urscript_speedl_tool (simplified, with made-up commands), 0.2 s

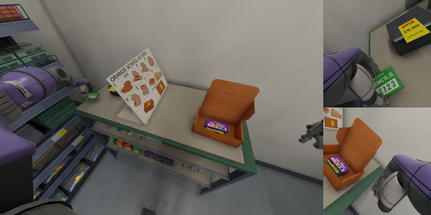R 436 305 154, 0 98 21, 0 -21 98, 0, tips 21 44 80, 17 48 125, 6 43 75, -10 40 66. L -461 446 552, 0 100 3, -12 3 -99, 52, tips 16 -6 124, 21 -73 125, 3 -73 125, -12 -72 121. Base. Head 20 46. Camera 1394, 0 72 69, 100 0 0

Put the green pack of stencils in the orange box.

right: speedl(in_tool([0.000, 0.000, 0.000, 0.00, 0.00, 0.00]), a=5)
right: rq_move(255)
right: set_thumb([0.000, 0.000, 0.000])
right: set_index([0.000, 0.000, 0.000])
right: set_middle([0.000, 0.000, 0.000])
right: set_ring([0.000, 0.000, 0.000])
left: speedl(in_tool([0.070, 0.012, -0.279, 0.09, -0.02, 0.09]), a=5)
left: rq_move(157)
left: set_thumb([0.000, 0.000, 0.000])
left: set_index([0.000, 0.000, 0.000])
left: set_middle([0.000, 0.000, 0.000])
left: set_ring([0.000, 0.000, 0.000])
set_base([0.000, 0.000, 0.00])
set_head([0.00, 0.00])
